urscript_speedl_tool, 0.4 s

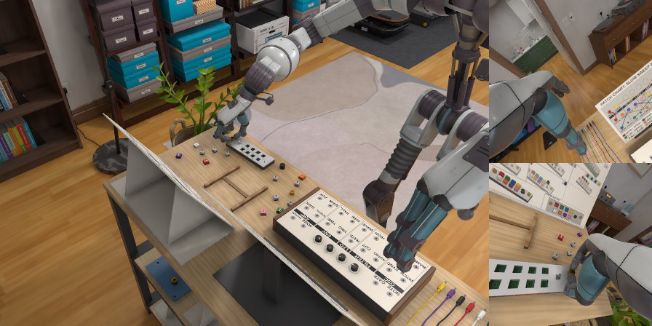R -56 913 1172, 1 100 -2, -95 0 -31, 2, tips 24 42 133, 27 73 135, 9 56 79. L 262 453 370, 0 100 0, 86 0 52, 119, tips 22 14 152, 30 -130 154, 6 -130 154. Base. Camera 936, -1 66 75, 100 1 0

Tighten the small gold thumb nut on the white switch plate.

speedl(in_tool([0.000, -0.003, 0.000, 0.00, 0.02, 0.34]), a=5) # right
rq_move(254) # right
set_thumb([0.000, 0.000, 0.000]) # right
set_index([0.000, 0.000, 0.000]) # right
set_middle([0.000, 0.000, 0.000]) # right
speedl(in_tool([0.000, 0.000, 0.000, 0.00, 0.00, 0.00]), a=5) # left
rq_move(0) # left
set_thumb([0.000, 0.000, 0.000]) # left
set_index([0.000, 0.000, 0.000]) # left
set_middle([0.000, 0.000, 0.000]) # left
set_base([0.000, 0.000, 0.000])
